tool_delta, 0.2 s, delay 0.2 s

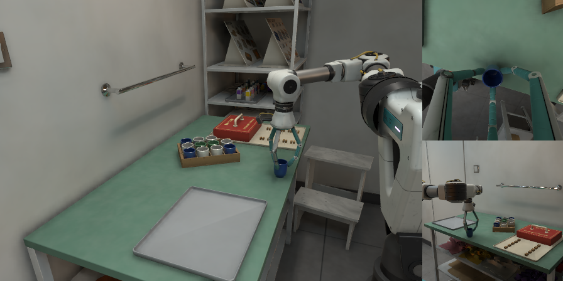R 240 497 997, 0 100 0, 55 0 83, 42, tips 0 -27 199, 23 13 199, -25 15 199. Base. Camera 548, -1 37 93, 100 3 0

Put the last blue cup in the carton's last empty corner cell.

R514505469500500500484t500521493i473484490m528483489 B500500500
